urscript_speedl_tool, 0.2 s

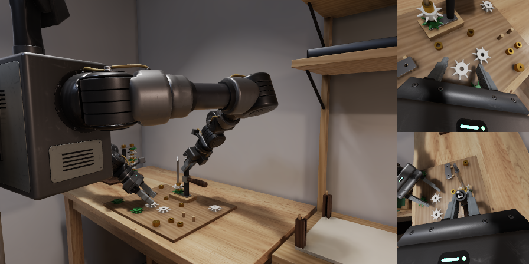R -54 264 1045, -52 71 47, 67 0 74, 20. L -193 370 983, 71 71 3, 4 0 -100, 67. Base. Camera 418, 0 11 99, 100 2 0

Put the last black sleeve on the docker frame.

speedl(in_tool([-0.005, 0.002, 0.002, 0.00, 0.00, 0.00]), a=5) # right
rq_move(175) # right
speedl(in_tool([0.000, 0.000, 0.000, 0.00, 0.00, 0.00]), a=5) # left
rq_move(101) # left
set_base([0.000, 0.000, 0.00])
